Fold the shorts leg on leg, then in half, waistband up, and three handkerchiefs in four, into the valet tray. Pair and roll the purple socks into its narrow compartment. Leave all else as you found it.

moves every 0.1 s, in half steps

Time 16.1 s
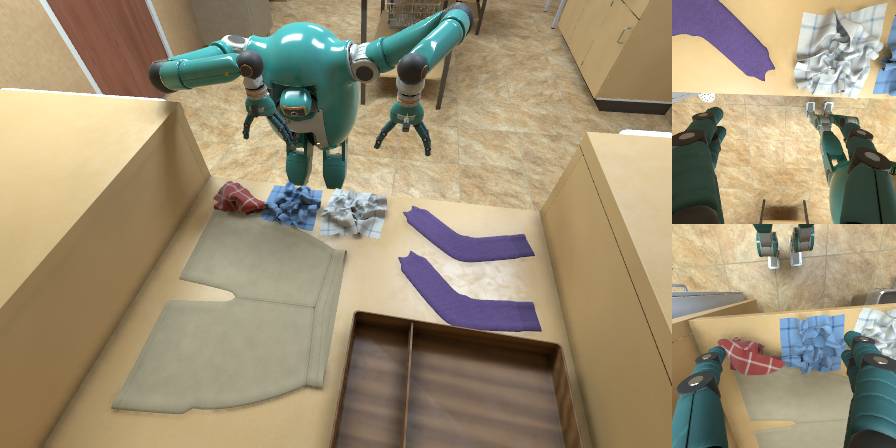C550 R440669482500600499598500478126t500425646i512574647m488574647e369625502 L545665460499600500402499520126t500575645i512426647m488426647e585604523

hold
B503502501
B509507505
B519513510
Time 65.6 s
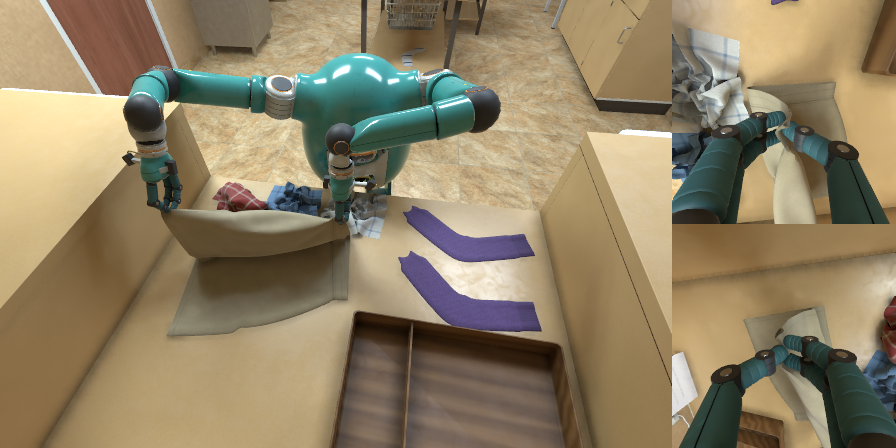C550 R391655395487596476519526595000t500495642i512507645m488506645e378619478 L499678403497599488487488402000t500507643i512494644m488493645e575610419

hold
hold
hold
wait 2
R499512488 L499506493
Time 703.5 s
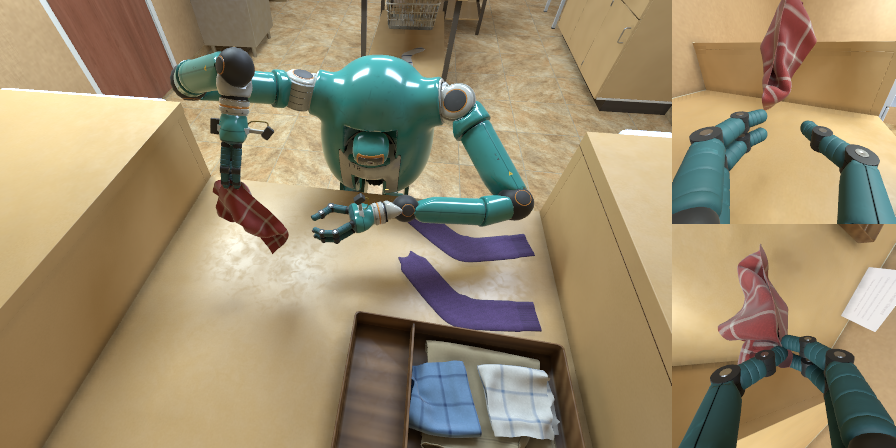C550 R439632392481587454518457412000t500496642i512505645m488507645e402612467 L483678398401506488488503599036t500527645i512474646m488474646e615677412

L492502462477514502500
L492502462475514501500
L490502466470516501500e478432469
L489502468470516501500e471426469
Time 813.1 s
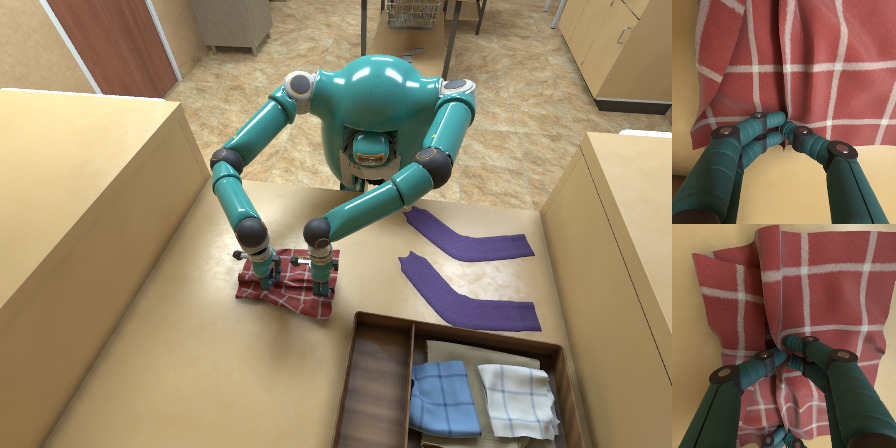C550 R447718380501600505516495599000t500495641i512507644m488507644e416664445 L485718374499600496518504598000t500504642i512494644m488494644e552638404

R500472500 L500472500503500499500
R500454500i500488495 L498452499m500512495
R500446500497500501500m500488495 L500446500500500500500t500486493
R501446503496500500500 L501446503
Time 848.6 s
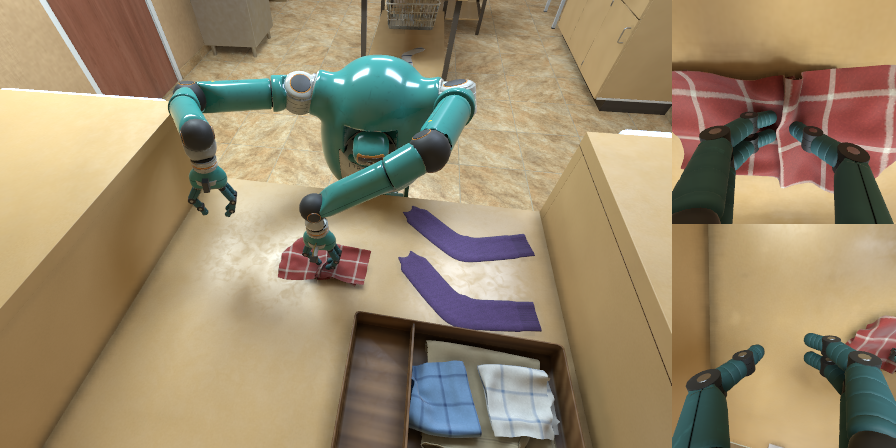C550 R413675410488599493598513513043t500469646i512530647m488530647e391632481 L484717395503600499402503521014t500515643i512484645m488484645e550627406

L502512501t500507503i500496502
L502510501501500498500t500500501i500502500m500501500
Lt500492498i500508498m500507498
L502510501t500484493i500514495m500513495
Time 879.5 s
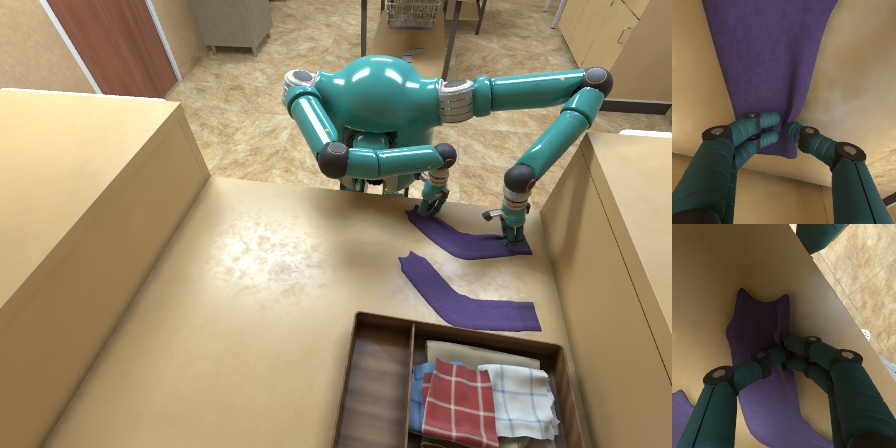C550 R568717439499600499577502564000t500495638i512508642m488507642e496649428 L623717413517598496496504600002t500508640i512489643m488488643e660624462

R497504496t500502501i500496500 L500502496t500501502i500500501m500500501
R497504496t500502501i500496500m500497500 L500504496t500493498i500505499m500506499
R496506498t500501501i500497500m500497500 L502506496t500485493i500510497m500512496
Rm500498500 L502504496t500487494i500509497m500511496
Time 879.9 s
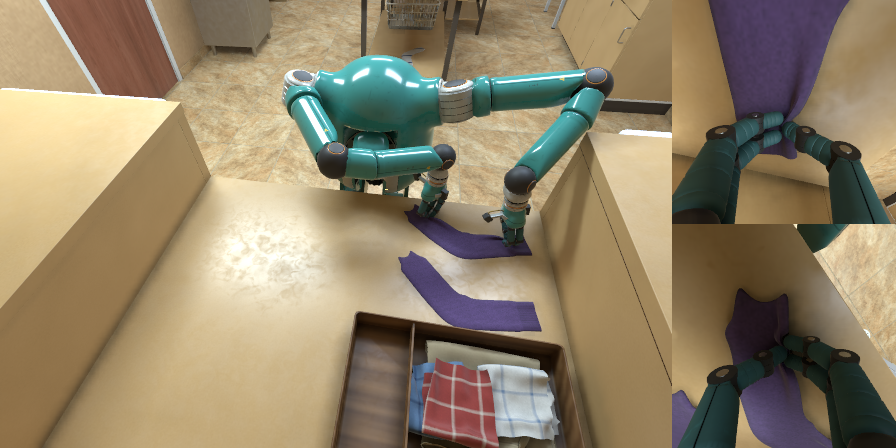C550 R568718438499600499576501564000t500495640i512508643m488507643e496649427 L623717412517598496496505600000t500507641i512491643m488490644e660623461

R496506496500500500500t500502500i500496499m500497499 Lt500492497i500507498
Rt500504499i500494499m500495499 L502504496t500495499i500506499m500505499
R496506496t500506498i500492498m500493498 L502504496498500499500t500493497i500508498m500506498
R496506496500500500500t500511495i500488496m500489496 L503506495t500492496i500509497m500506498
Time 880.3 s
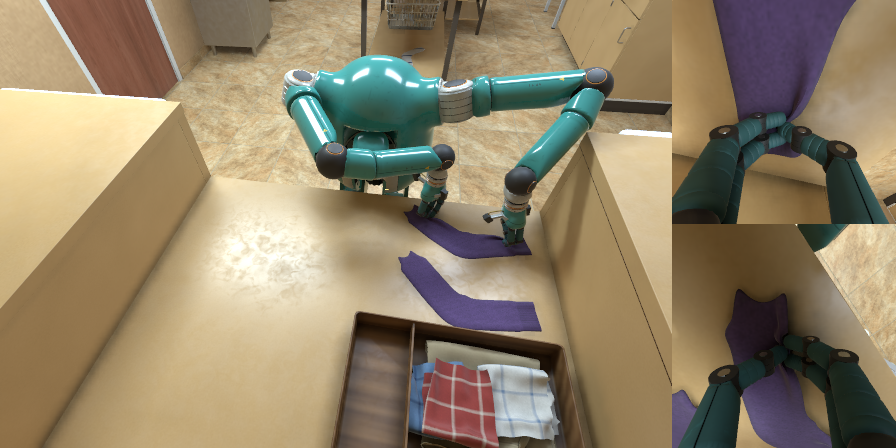C550 R568717438500600499576501564000t500495641i512508644m488507644e495649427 L623717412517598496496505600000t500502640i512494643m488497642e660623460

R494506495t500512494i500487495m500488495 L501504494t500490495i500510497m500506498
R494506495t500513493i500486494 L501504494t500489495m500506498
Rm500488494 Lt500488494i500510496m500507497
R496506496 Li500511496
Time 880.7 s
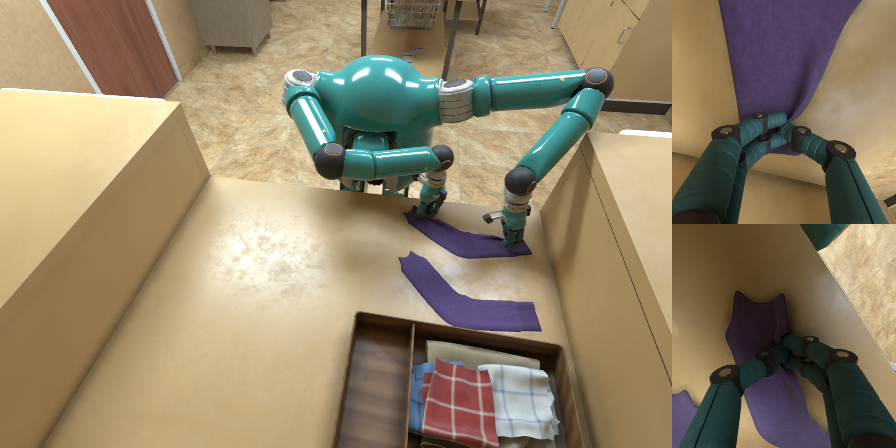C550 R567717438500600500576500564000t500496641i512507644m488506644e494649427 L623717411518598495496505600000t500502641i512495643m488498642e660623460

Lt500487493
Rt500513493m500488495 L502504496
Lm500508496
R498504499 Li500512495
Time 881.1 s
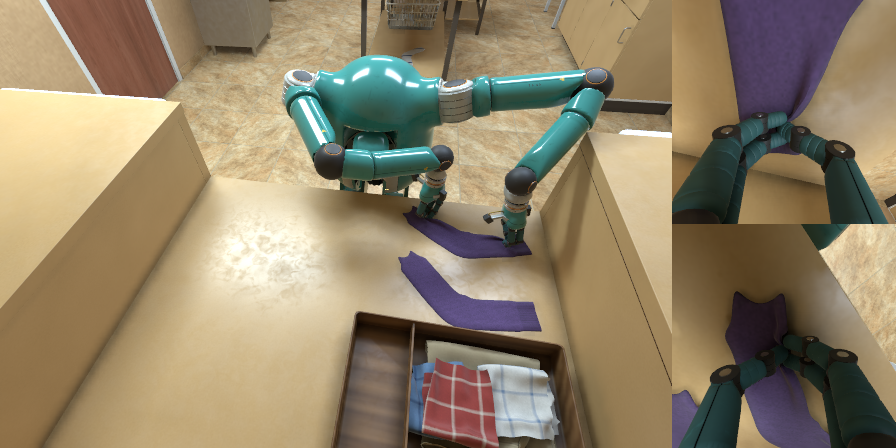C550 R567717437500600499576501564000t500496641i512507645m488505644e494649427 L623717411517598495496505600000t500502641i512495644m488499642e660623460

hold
Ri500486494m500488494
hold
hold
Lt500487493
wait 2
R497494496 L501494498
R495476493 L498478495503498499500
R494462490t500514493i500486494 L496464489t500487493i500513494m500509496
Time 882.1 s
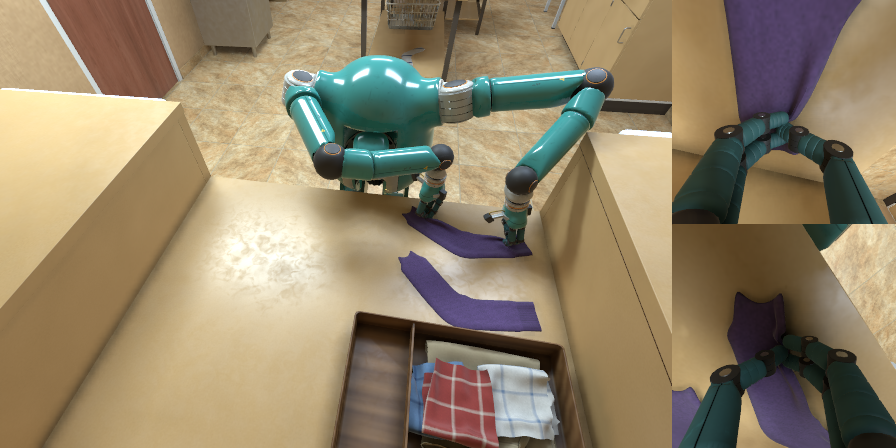C550 R566715437499600499577501564000t500496641i512507645m488505644e493648426 L623715411518598496496505600000t500499640i512500642m488498643e660623460

R493456487 L493456487503500499500m500510496
R493456487503500499500 L493456487504500500500i500507497
R492456485t500514492i500485493m500488494 L492458485t500489494i500507497m500511495
R496466487 L494470486504498500500i500508497
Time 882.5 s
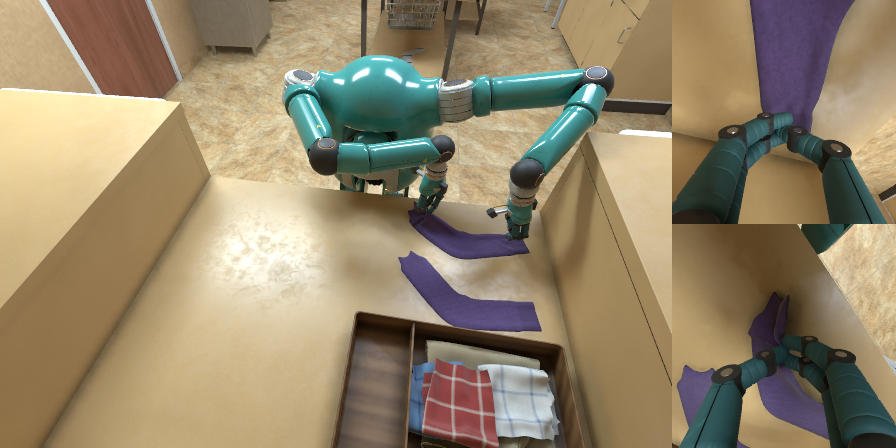C550 R565706434500600500577500564000t500496642i512507645m488504644e491644425 L621705408518598498495503600000t500499641i512501642m488498644e660622460

L497486492t500488493i500508496m500512495
Rt500515492m500488494 L498498499500500500500
Lt500487493i500508496
Lt500491495i500506497m500509496
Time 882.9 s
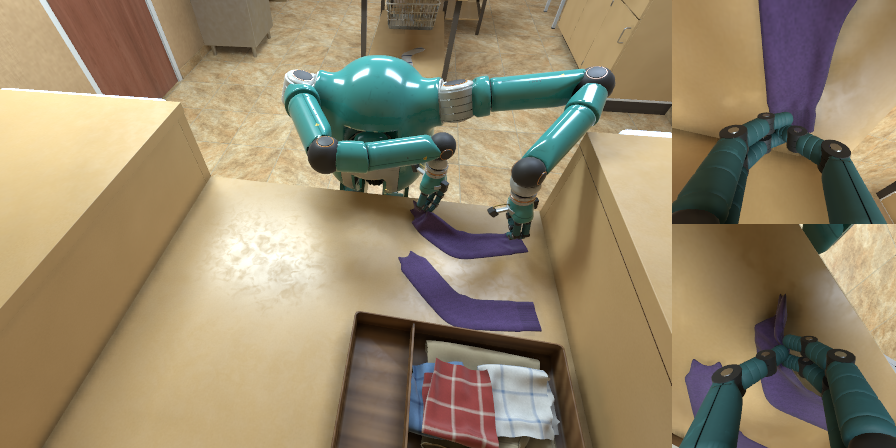C550 R565704433500600500577500564000t500496642i512507645m488504644e490642425 L621703407518598499495502600000t500499641i512501643m488498644e659622459

R500500500i500484493 L500500500t500497498i500501500m500504498
Lt500503501i500496502m500499501
Rm500488494 Lt500506502i500494503m500497502
Ri500484492m500488494 Li500494503
Lt500505502m500498501
Rt500515491m500488494 Li500494502
Lt500505502m500498501
Lt500506501i500493502
Lm500497501
hold
Lt500506502i500492503
Lt500506502
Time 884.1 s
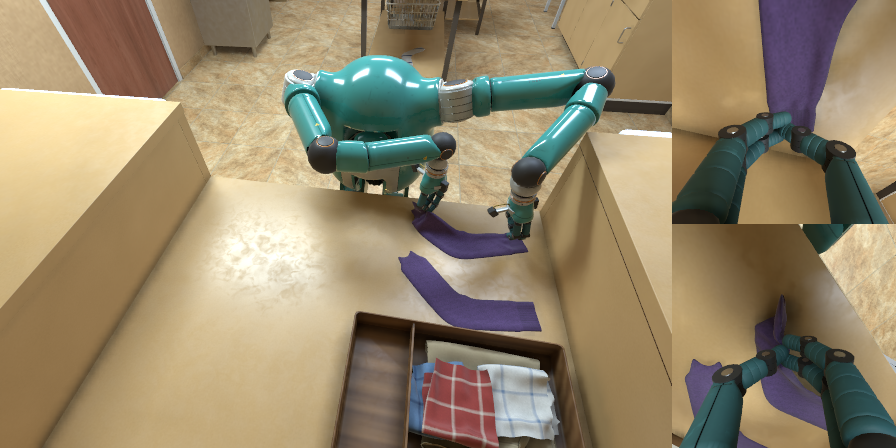C550 R565703433500600500577500564000t500496642i512507646m488503644e490642425 L621703407518598499495502600000t500502641i512500644m488493646e659622459

Lt500506502i500491503
Lt500507502
Lm500501500
Li500492503
Lt500498499i500501500m500504498
Lt500505502i500501501m500501500
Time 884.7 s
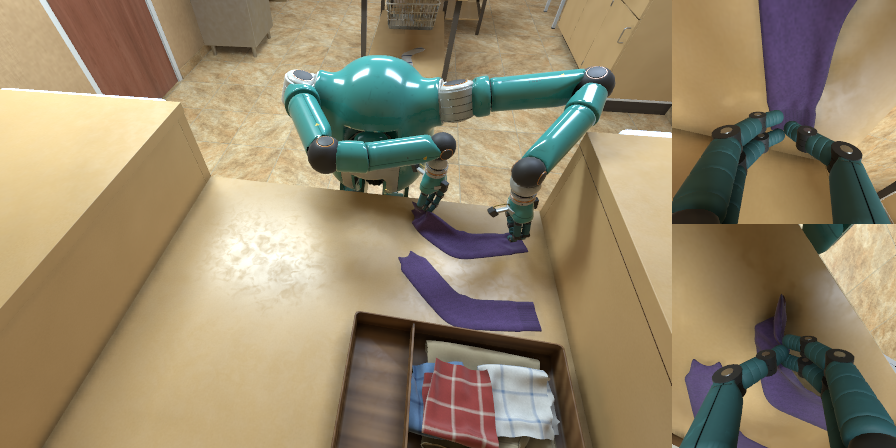C550 R565704433500600500577500564000t500496642i512507646m488503644e490642425 L621703407518598499495502600000t500508642i512491647m488495646e659622459

hold
Lt500504503i500501501
Li500502500m500500501
hold
Lt500498500m500501500
Lt500497500i500501500
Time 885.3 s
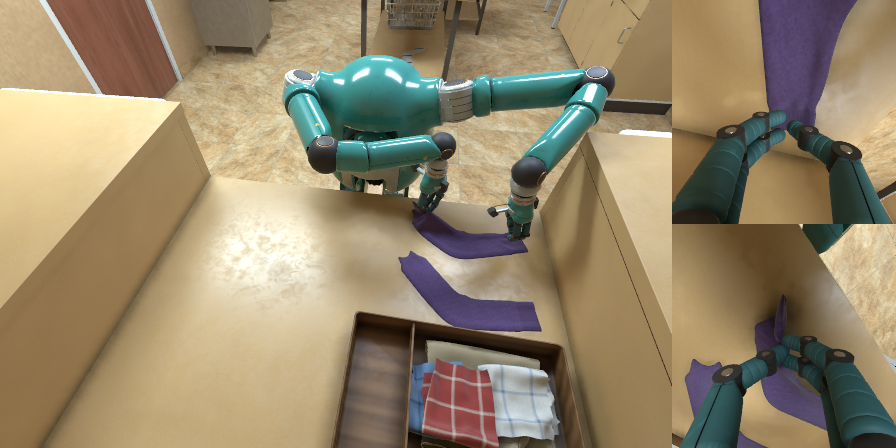C550 R565704433500600500577500564000t500496642i512507646m488503644e490642425 L621703407518598499495502600000t500512645i512494647m488495647e659622459

hold
Lt500497501i500501500
Lt500497501
Lt500499500i500503499m500502500
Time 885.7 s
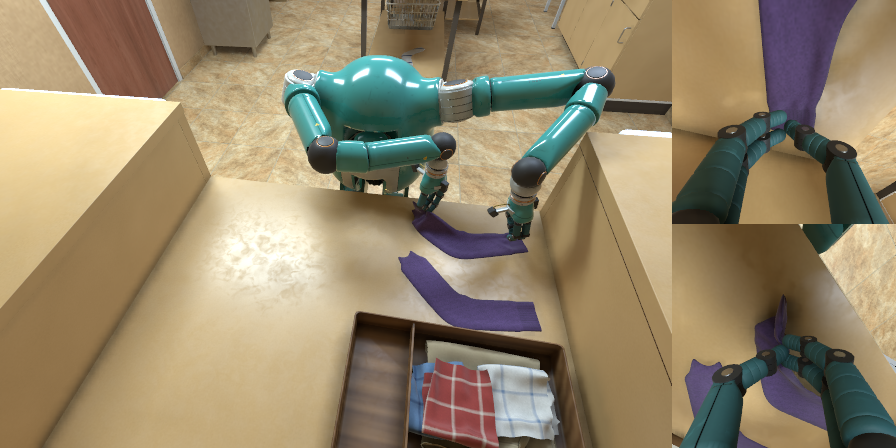C550 R565704433500600500577500564000t500496642i512507646m488503644e490642425 L621703407518598499495502600000t500508646i512495647m488495647e659622459

Lt500490495i500509496m500509496
Lt500483491i500514493m500514493
Lt500479488i500517491m500517491
Lt500486492i500511494m500511494
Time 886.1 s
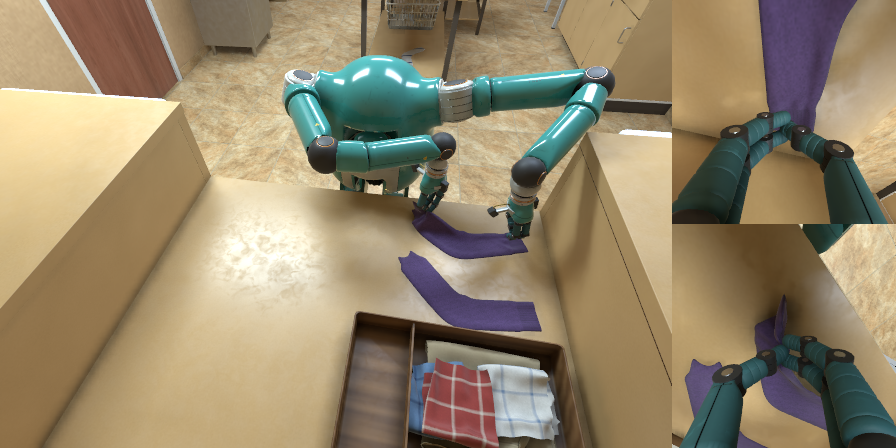C550 R565704433500600500577500564000t500496642i512507646m488503644e490642425 L621703407518598499495502600000t500504644i512499646m488499645e659622459

Lt500495497i500504498m500504498
Lt500501500i500499500m500499500
Lt500502500i500499500m500499500
Li500499500m500499500
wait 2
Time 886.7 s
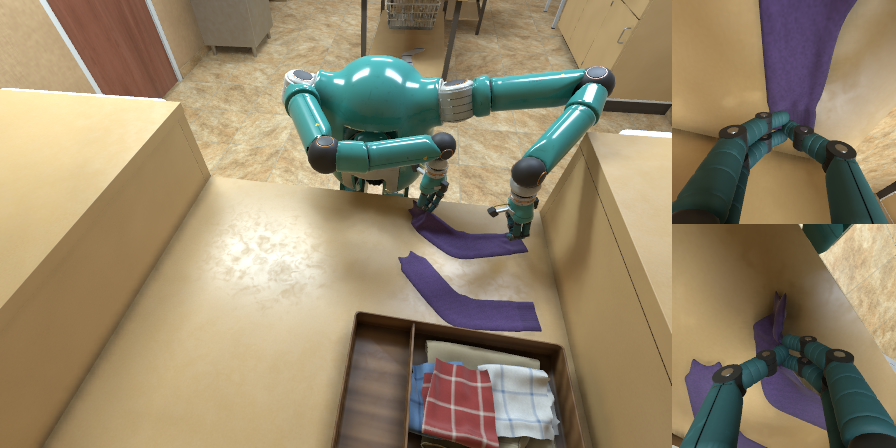C550 R565704433500600500577500564000t500497642i512506646m488503644e490642425 L621703407518598499495502600000t500506644i512497646m488498646e659622459

hold
hold
Lm500501500
Lt500499500i500501500
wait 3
L499504506
L497508510t500501500i500499500m500499500
L498512513t500509501i500489501m500489501
Rm500488494 L498512513t500505501i500493500m500493500
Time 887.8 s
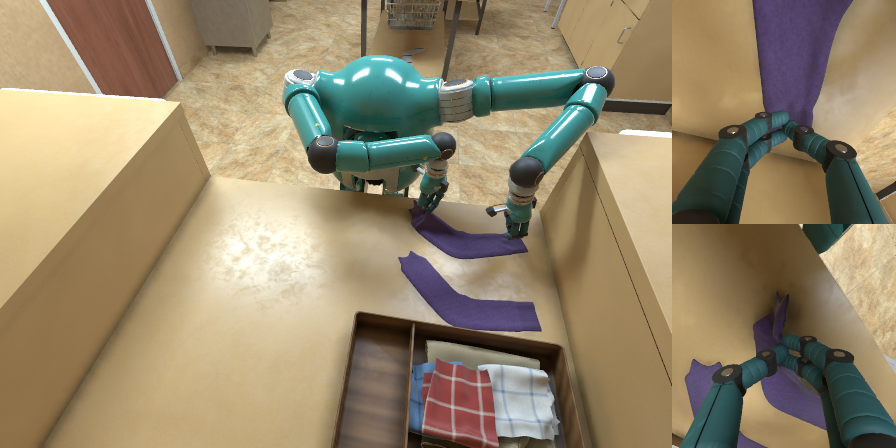C550 R565704433500600500577500564000t500497642i512506646m488503644e490642425 L621705408518598499495502600000t500508644i512495646m488495646e659622460

L498514513t500511501i500486500m500486500
L497516510t500503500i500495500m500495500
L499516506t500510500i500489500m500489500
L499516502t500513500i500486500m500486500
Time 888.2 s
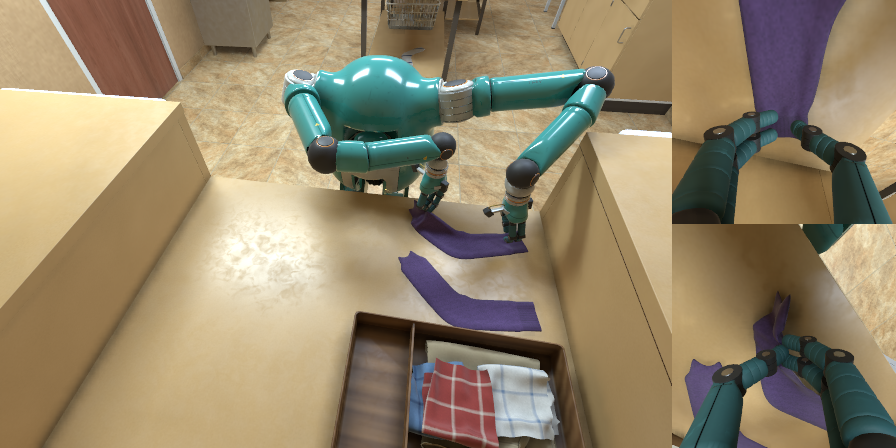C550 R565704433500600500577500564000t500497642i512506646m488503644e490642425 L620708411518598499495502600015t500517645i512484646m488484646e659622460

L500518500
L501518498
L501516498
L500516500
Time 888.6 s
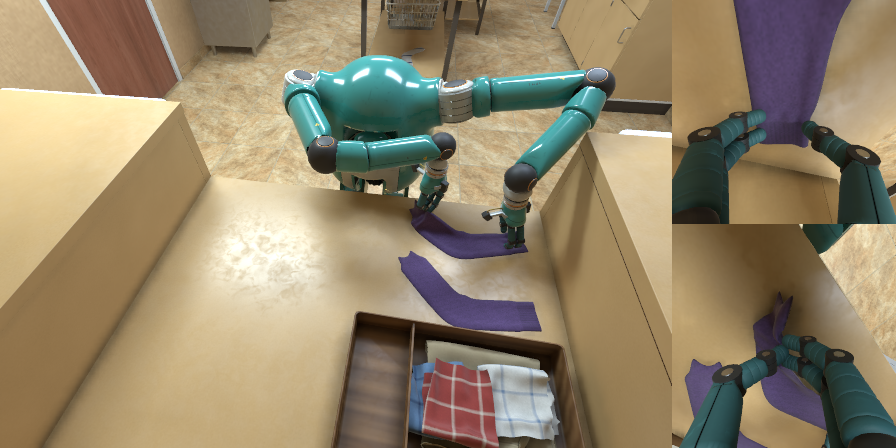C550 R565704433500600500577500564000t500497642i512506646m488503644e490642425 L620712410518598499495502600039t500529645i512472646m488472646e659622458

L500516500
L500516500
hold
hold
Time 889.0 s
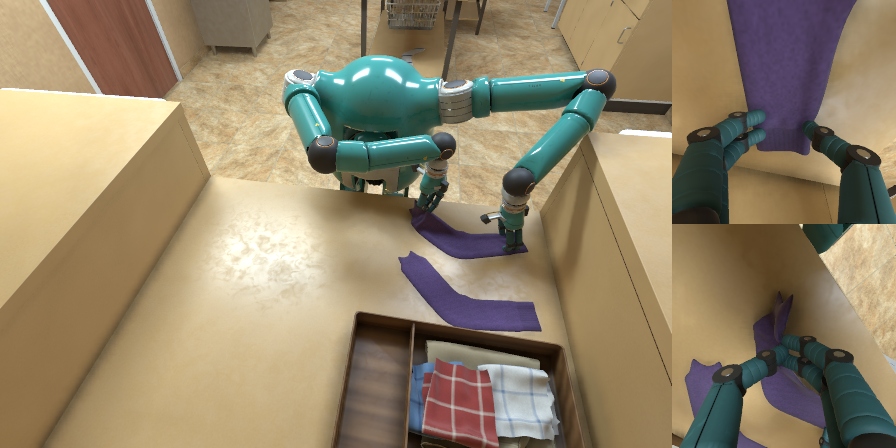C550 R565704433500600500577500564000t500497642i512506646m488503644e490642425 L620715410518598499495502600040t500529645i512472646m488472646e658622456

hold
hold
L500502500
L502506501
L502508501
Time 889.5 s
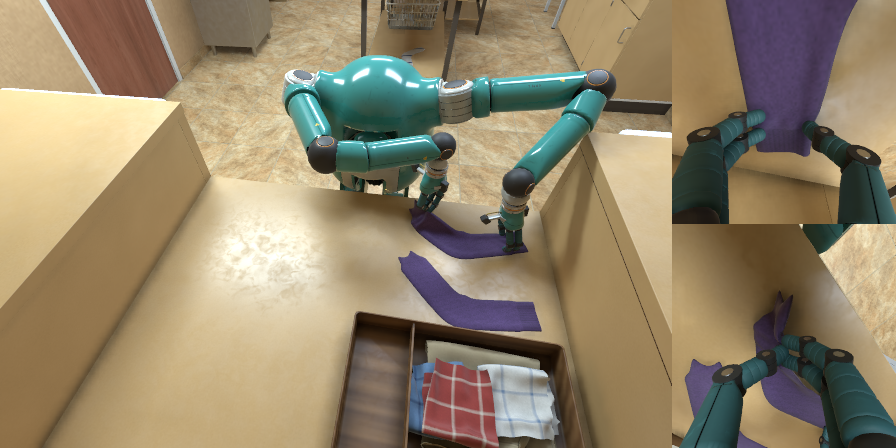C550 R565704433500600500577500564000t500497642i512506646m488503644e490642425 L620715411518598499495502600040t500529645i512472646m488472646e658622456

L502508501
L500508500
L502508501
L502508501i500500501
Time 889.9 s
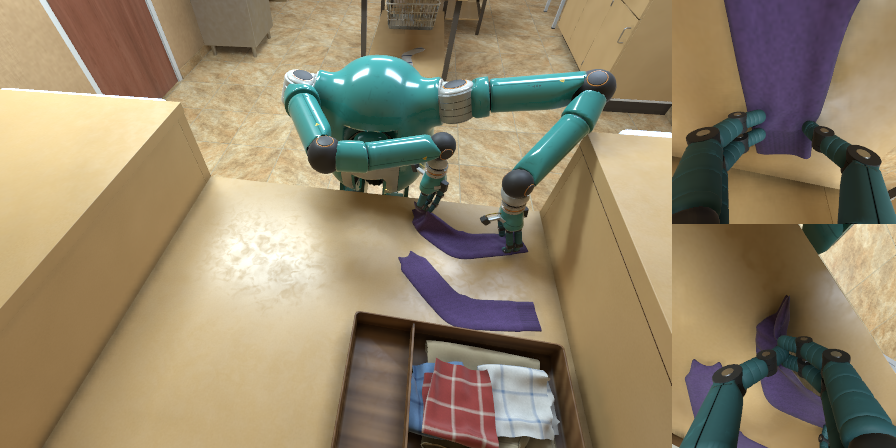C550 R564703433500600500577500564000t500497642i512501644m488503644e490642425 L620716410518598499495502600040t500529645i512472646m488472646e658622456

L502508501
hold
hold
Li500499502
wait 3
Li500498502
L501508503501502498500
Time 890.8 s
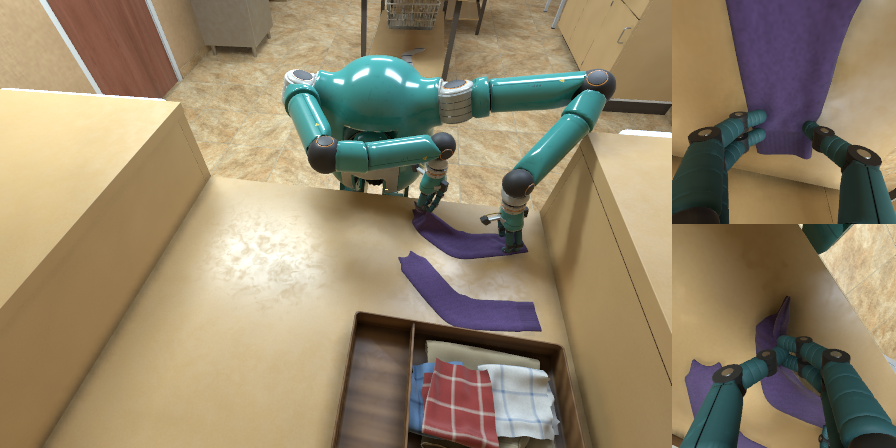C550 R564704433500600500577500564000t500497642i512501644m488503644e490643425 L620716410517598498495503600039t500529645i512473646m488472646e658622456

Li500499501
L502508501500500500500t500493498i500505499m500505499
Lt500485496i500511498m500510498
L503506499t500478493i500516496m500516496
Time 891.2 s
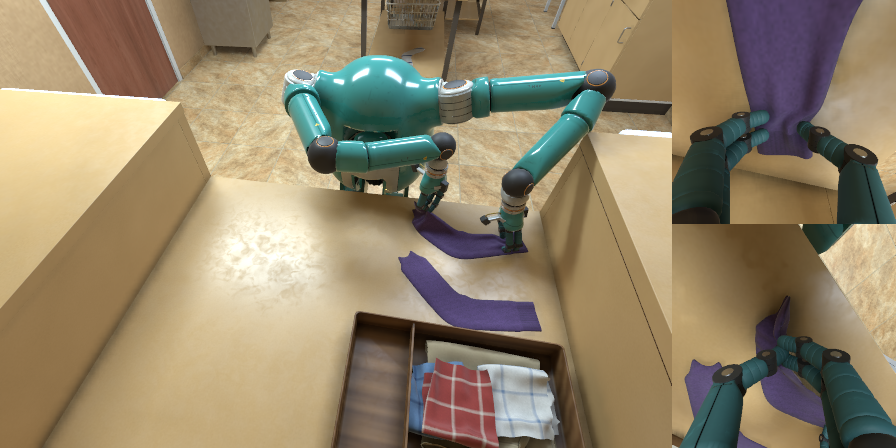C550 R565704433500600500577500564000t500497642i512501644m488503644e490643425 L621717410518598497495504600024t500519643i512478645m488478645e658622456

Lt500480493i500517496m500516496
L500506500500502500500i500513497m500513497
L501504498t500496500i500507499m500506499
L501504498t500501503i500503501m500501501
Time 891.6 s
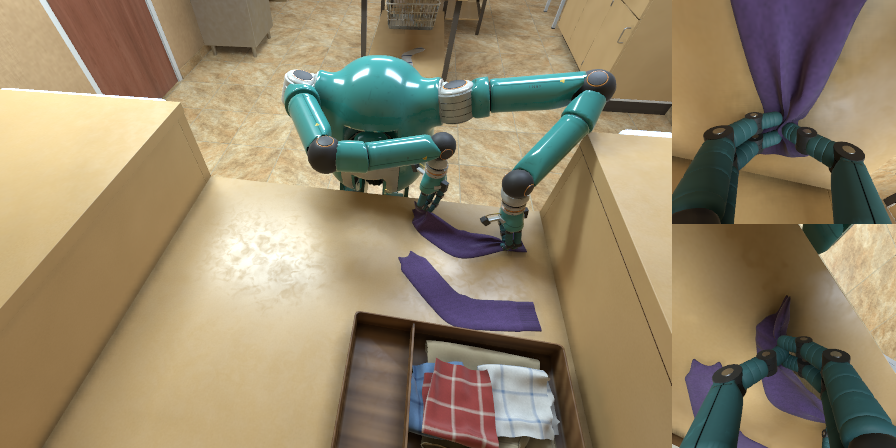C550 R565703433500600500577500564000t500497642i512501644m488503644e490642425 L621717410517598496496504600000t500507639i512490642m488490642e658622456

L501506498t500503504i500500502m500499502
L501506498498500499500t500504503i500498502m500498502
Lt500503502i500498503
L503508499t500503502i500497503m500498501
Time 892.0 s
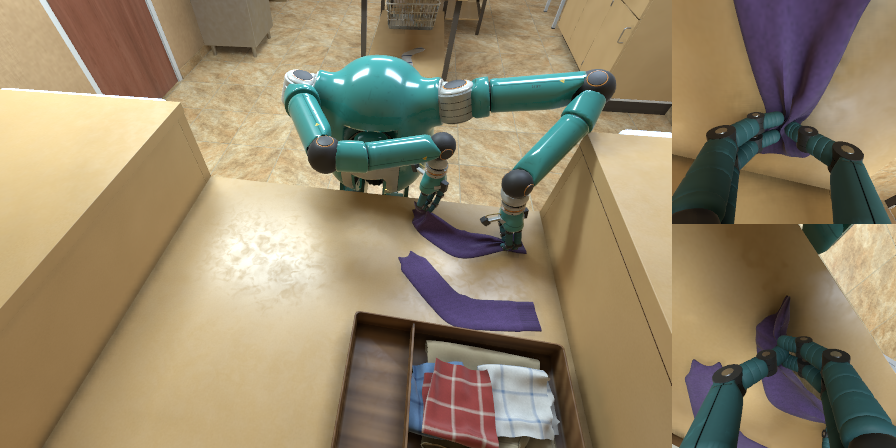C550 R564703433500600500577500564000t500497642i512501644m488503644e490642425 L621717409518598495496506600002t500509642i512492643m488488644e658622456

Lt500501501i500498502m500500501
L501508498t500497499i500501501m500504499
L501508498500500500500t500493498i500503500m500507498
L502508496498500499500t500487495i500508498m500511496
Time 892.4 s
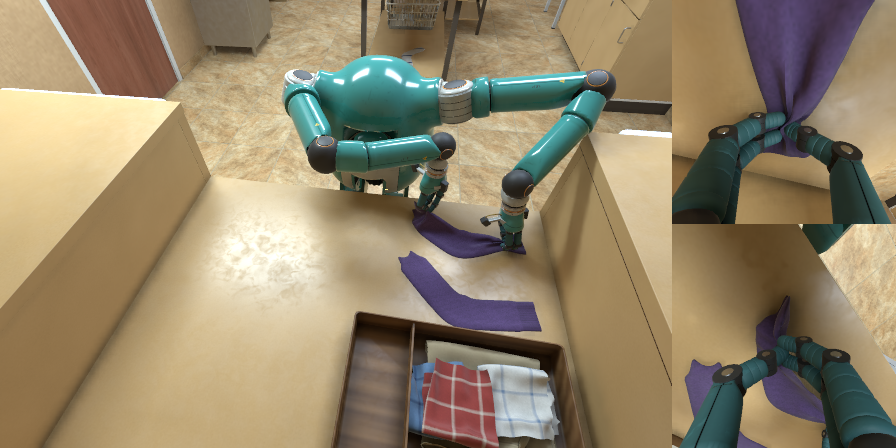C550 R565704433500600500577500564000t500497642i512501644m488503644e490643425 L621717409518598495496506600000t500508642i512493643m488492644e658622456

Lt500485493i500509497m500511495
L502506496t500485493i500510497m500511496
Lt500485492i500511497m500510496
L502506496498500499500
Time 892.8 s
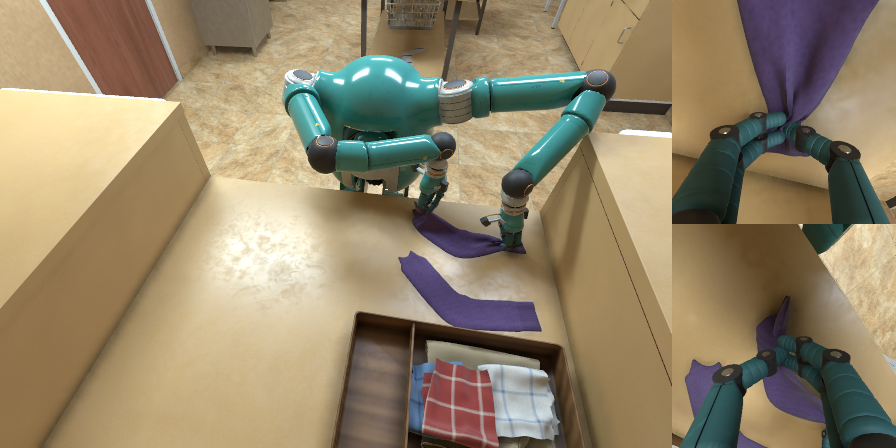C550 R564703433500600500577500564000t500497642i512501644m488503644e490643425 L621717408518598494496506600000t500508642i512494643m488494644e658622456

L502508496t500484491i500511496
Lt500484492
L502506496m500510495
hold
L501508498500500500500
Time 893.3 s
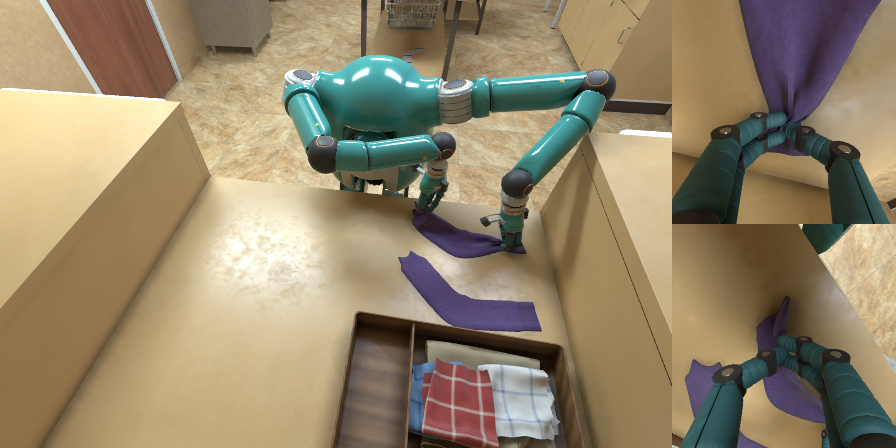C550 R564703433500600500577500564000t500497642i512501644m488503644e490642425 L621717408518598494497507600000t500508643i512494643m488494644e658622456

Li500511496
L503506499t500483491
hold
hold
R501496498 L501490498502500501500
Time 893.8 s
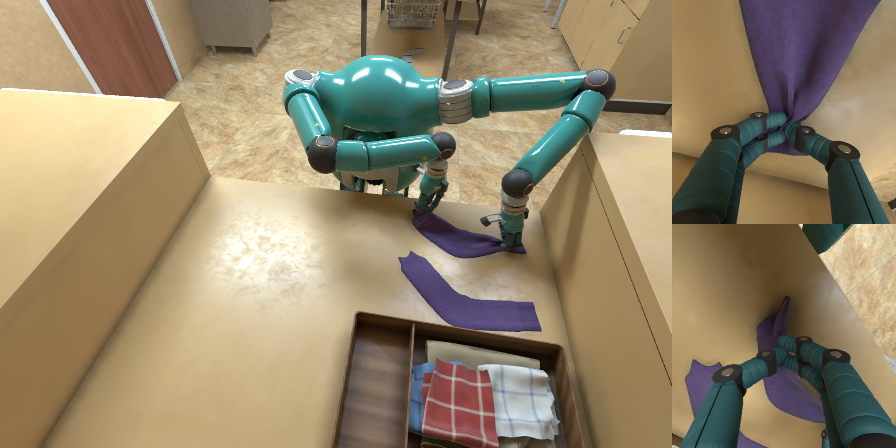C550 R564703433500600500577500564000t500497642i512501644m488503644e490642425 L621717408518598493497507600000t500507643i512494643m488494644e658622456

R504492497 L499474497504498500500
R504490497 L498462495504498500500i500513495
R504490497 L498460495504498500500
R502490496 L497460492504500500500m500511495
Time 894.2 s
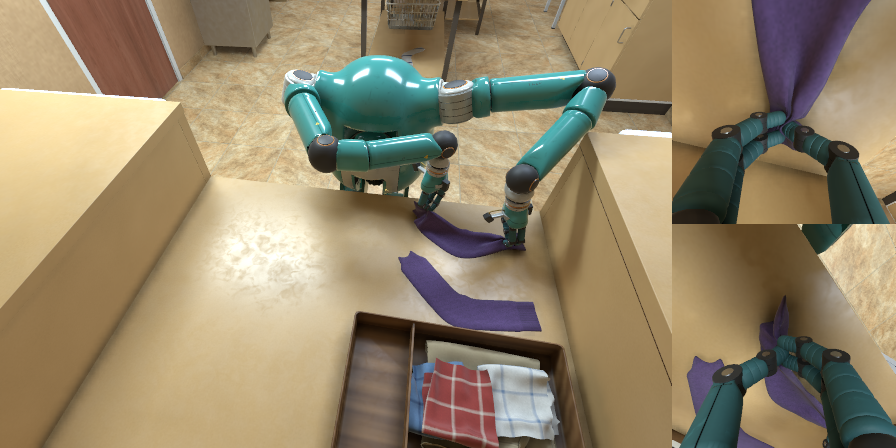C550 R565702432500600500577500564000t500497642i512501644m488503644e491641425 L621710407518598497495504600000t500507643i512494645m488494644e659622458

R502488496 L496460489504500500500i500513494
R501486494 L495462488504498500500
R501486494 L495464488504498500500
R499486493497502501500 L495466484502500501500
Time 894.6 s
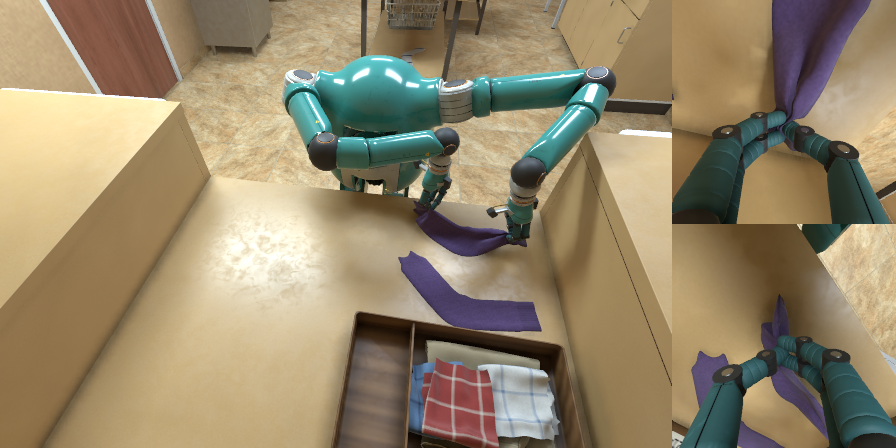C550 R565699431500600500577500564000t500497642i512501644m488503644e491640426 L620702405517598500495501600000t500507643i512494645m488494644e658621457

R497482492495502502500 L496468482499502502500
R496478487494502504500 L493468478496502503500
R495474479496502504500 L492466476496502504500
R493472474496502504500 L489466470496502504500
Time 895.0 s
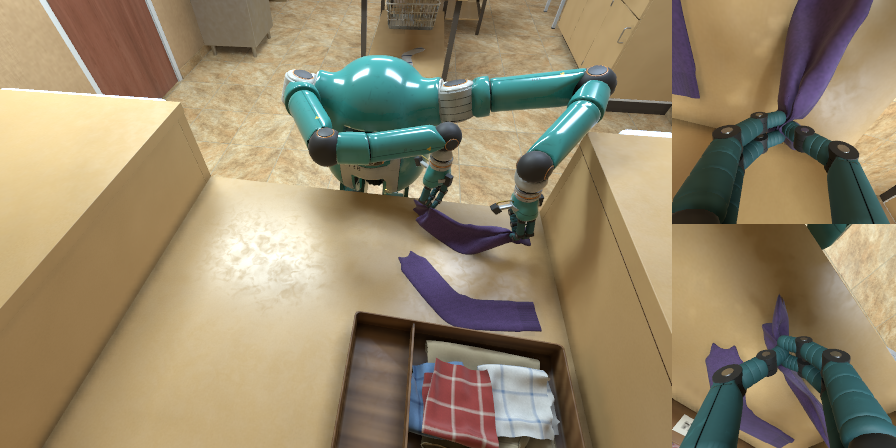C550 R564694428498600496578504563000t500497642i512501644m488503644e492636426 L618694401515599498496503600000t500507643i512494645m488494644e658620457

R490470470496502504500 L489468465494504504500
R489470465494504504500 L487470460494504504500
R488470462494504504500 L486470457494502504500
R486470457494502504500 L485472454494502504500
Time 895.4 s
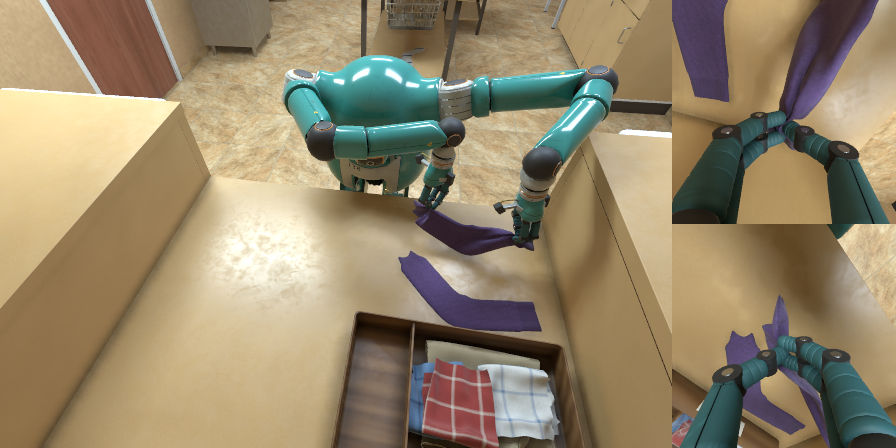C550 R562687421495600493579509561000t500497642i512501644m488503644e491632426 L615687392512599493498507600000t500507643i512494645m488494644e656619453

R486472457494502504500 L483474453494504504500
R486476457494502504500 L483478453494504504500
R486480457494502504500 L484484452494502504500
R488484458494504504500 L484488452494502504500
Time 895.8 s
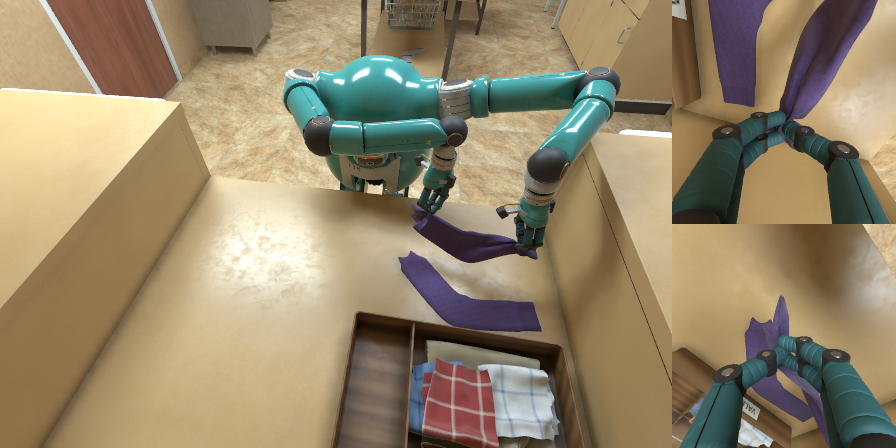C550 R559682412492599488579514559000t500497642i512501644m488503644e490628426 L612683382509599488500512599000t500507643i512494645m488494644e653617447

R488490458496504504500 L485492454494502504500e481486475
R489496461495502506500e503488504 L486496457494502504500
R489500463493502505500 L484498456493504505500
R489500463492502503500 L486500457493504505500
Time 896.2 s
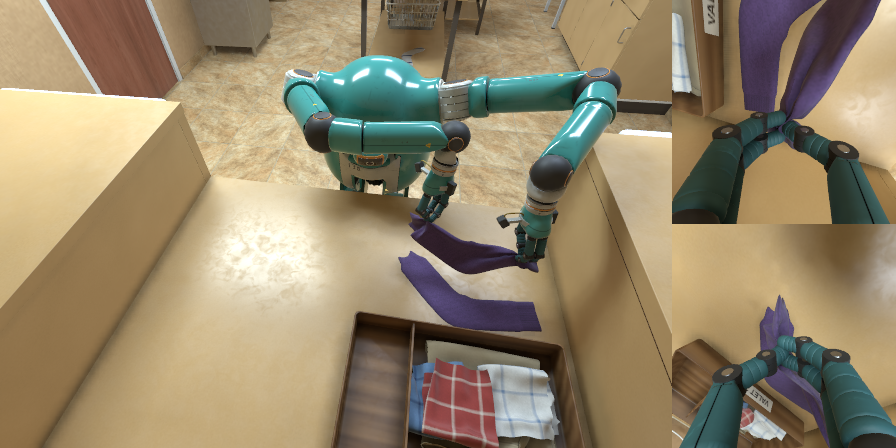C550 R556680403488598484580519557000t500497642i512501644m488503644e490626427 L608681372506599484501516599000t500507643i512494645m488494644e649614441

R489502463494502504500 L486502457494502504500
R488500462494502504500 L484500456494502504500
R489500463494502504500 L484500456494502504500
R489502463494502504500 L485502459494502504500
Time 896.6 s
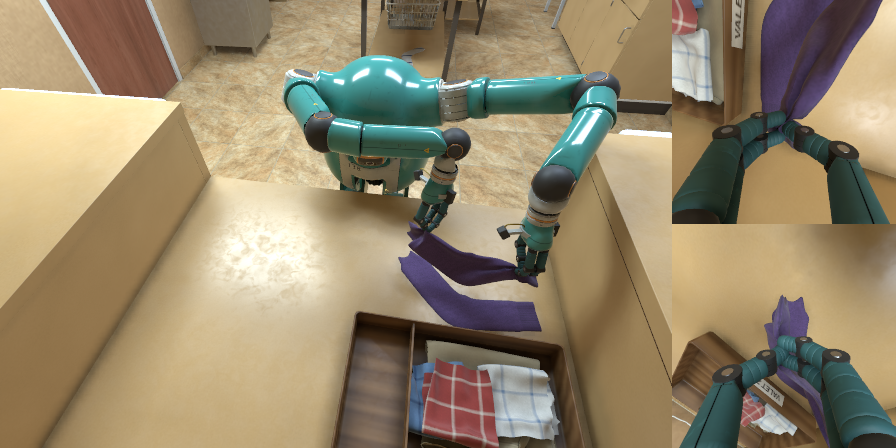C550 R554681395485597480581523555000t500497642i512501644m488503644e491626427 L605682362503598480502520598000t500507643i512494645m488494644e646613435

R491502464494502504500 L485502459494502504500
R489502463494502504500 L486502457494502504500
R489500463494502504500 L486500457494502504500
R489502465495502502500 L483500458494502504500
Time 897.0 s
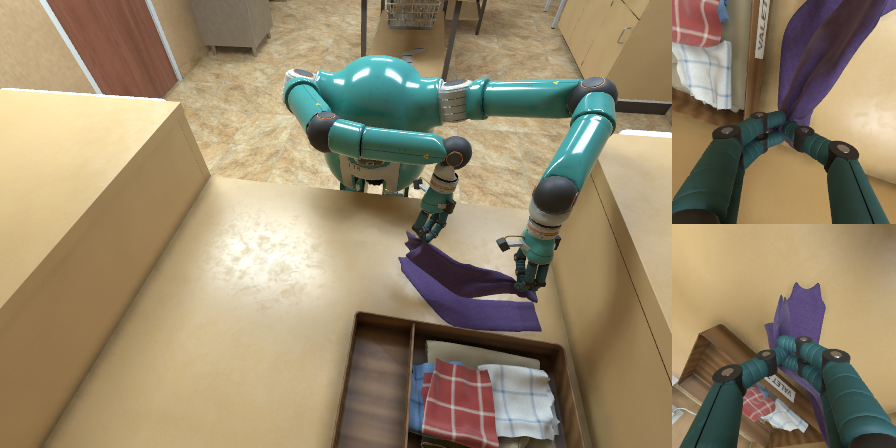C550 R551681387482596477581528552000t500497642i512501644m488503644e492627427 L602682353500597476503524597000t500506643i512494645m488494644e642614430

R490502466495502502500 L485502459494502504500
R490502466494502504500 L487502460494502504500
R492502467494502504500 L486502461495502502500
R491502469494502504500 L485502463495502502500
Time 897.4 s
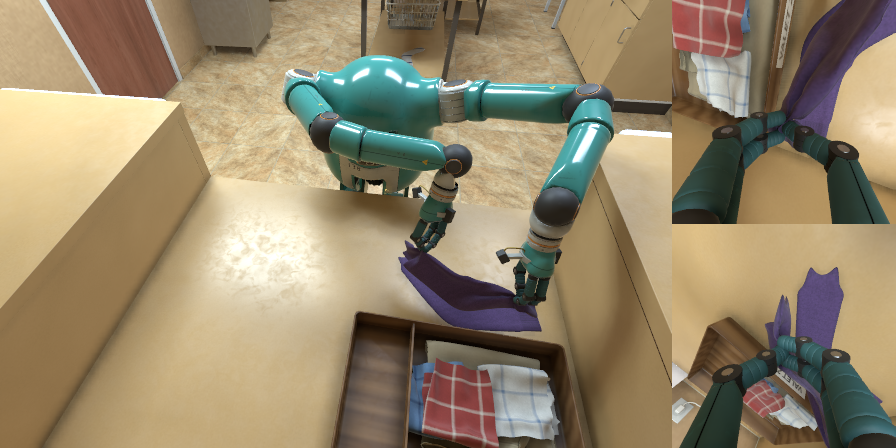C550 R549681379480594473581531550000t500497642i512501644m488503644e494627428 L598682344498596472504528596000t500506643i512494645m488494644e637614425

R489502468495502502500 L485502463495502502500
R491504469495502502500 L487502464496502503500
R492504471496502503500 L489504468496502503500
R497502485 L493502478496502503500
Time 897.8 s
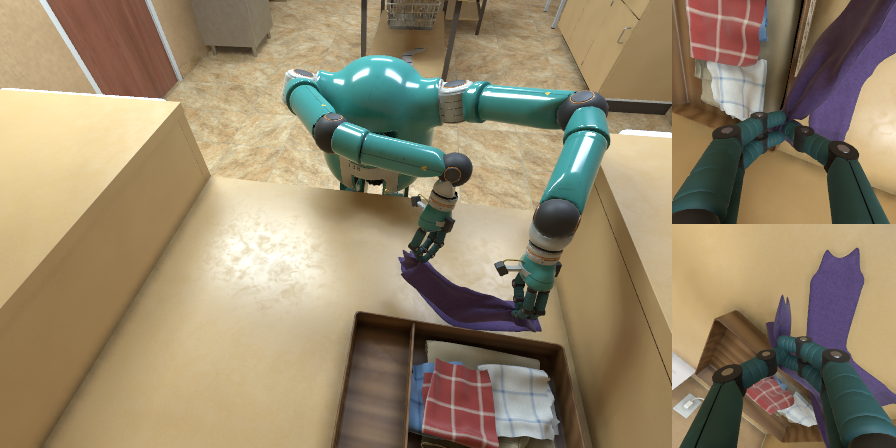C550 R547682373478593470581535547000t500497642i512501644m488503644e496629428 L595683337495595469505531595000t500506643i512494645m488494644e633616420

R498500495 Le495496497
hold
hold
hold
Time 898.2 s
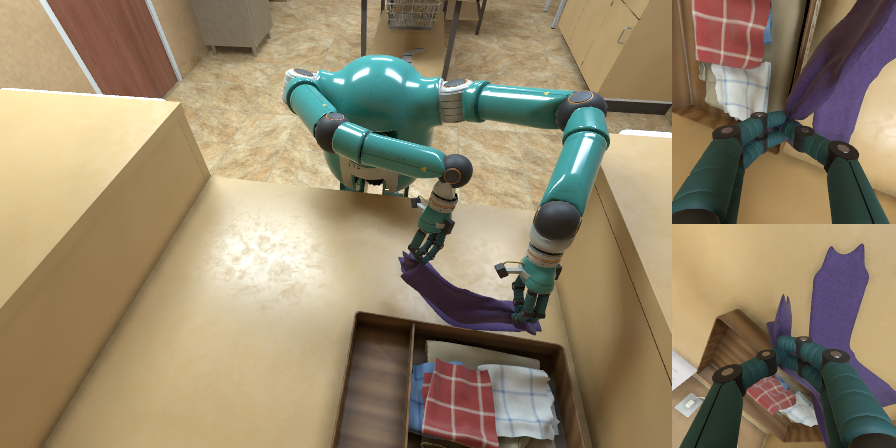C550 R547682372477593470581535547000t500497642i512501644m488503644e496629428 L595683336495595469505532595000t500506643i512494645m488494644e632615420

hold
hold
hold
hold
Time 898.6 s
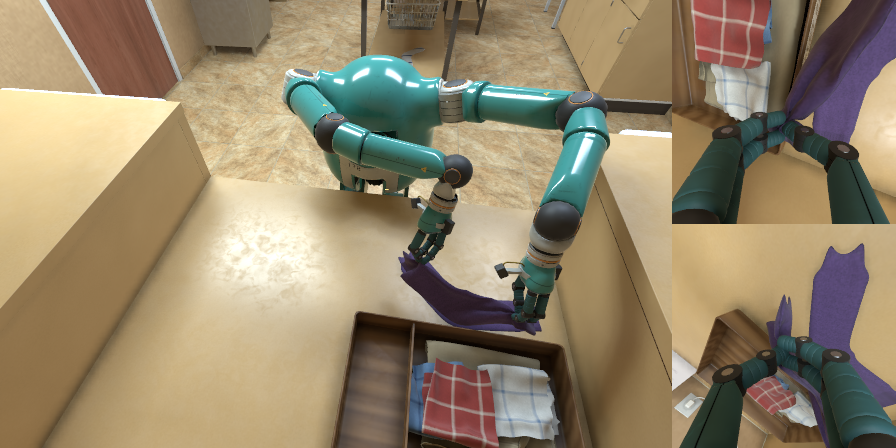C550 R547682372478593470581535547000t500497642i512501644m488503644e496629428 L595683336495595469505532595000t500506643i512494645m488494644e632615420

hold
hold
hold
hold
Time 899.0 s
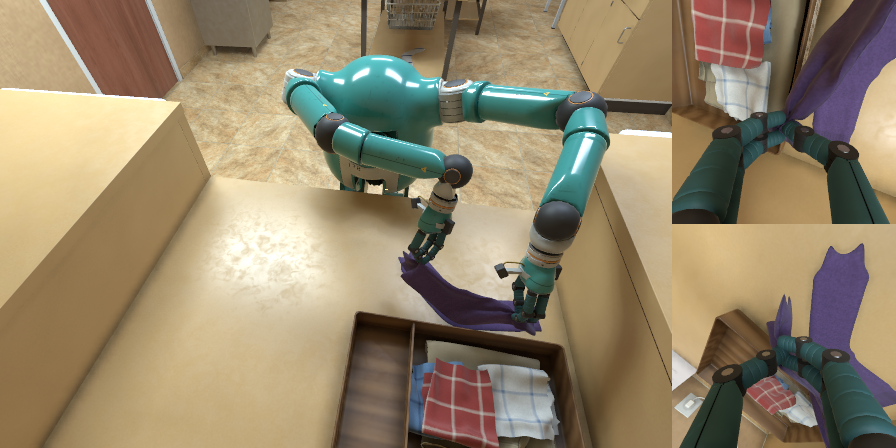C550 R547682372478593470581535547000t500497642i512501644m488503644e496629428 L595683336495595469505532595000t500506643i512494645m488494644e632615420

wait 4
R500508500 L500510500
R502518501 L500520500
R502526501 L502526501
R502526501 L502524501
